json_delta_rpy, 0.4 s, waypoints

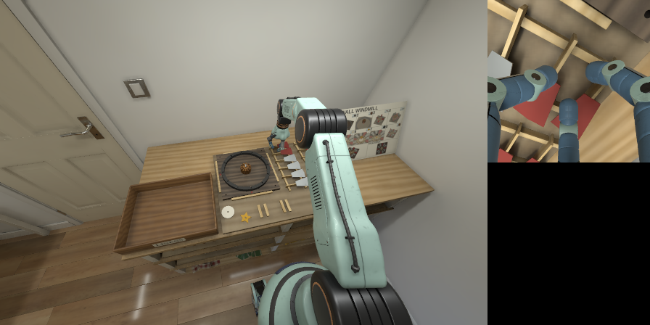R 652 -132 908, 1 0 -100, 100 0 1, 30, tips 0 -20 147, 22 12 149, -21 12 149. Base. Head -12 50. Camera 44 194 1561, 63 -13 -77, -21 -98 0

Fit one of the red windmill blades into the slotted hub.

{"arm": {"grip": 0.07, "thumb": {"thumb_x": 0.0, "thumb_y": 0.7, "thumb_z": 0.0}, "index": {"index_x": -12.4, "index_y": -7.0, "index_z": -2.4}, "middle": {"middle_x": 12.3, "middle_y": -6.7, "middle_z": -2.1}}, "base": {"forward": -0.1, "left": -0.1, "turn_left": 0.0}}
